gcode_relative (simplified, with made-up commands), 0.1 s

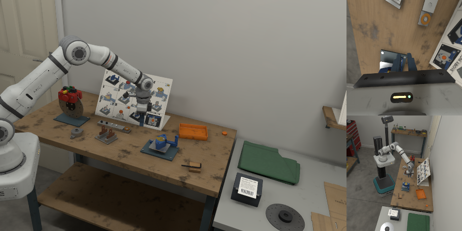R 653 222 111, 0 0 -100, 30 95 0, 16. Base. Camera 379 -1023 852, 29 83 -47, 95 -28 10

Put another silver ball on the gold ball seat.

G91 G1 X-15.6 Y19.1 Z-1.8 A-0.1 B-0.1 C3.0 S16.3
